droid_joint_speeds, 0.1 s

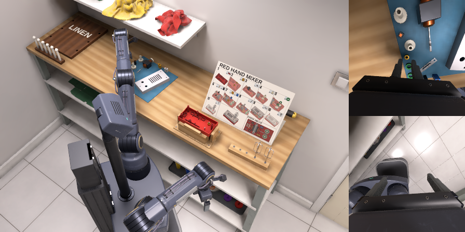R joints -39 -12 -19 107 -22 91 22, 296 -241 68, 0 0 -100, -1 -100 0, 110. L joints 65 21 -20 43 5 96 -66, 161 721 58, 0 0 -100, 27 -96 0, 23. Torso joints 298. Base. Camera 17 -838 1484, 17 60 -79, 95 -30 -2

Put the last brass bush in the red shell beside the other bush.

[0.00, 0.00, 0.00, 0.00, 0.00, 0.00, 0.00, 0.00, 0.02, 0.02, 0.05, 0.10, -0.03, -0.10, -0.38, 0.79, 0.000, 0.000, 0.000, 0.00]
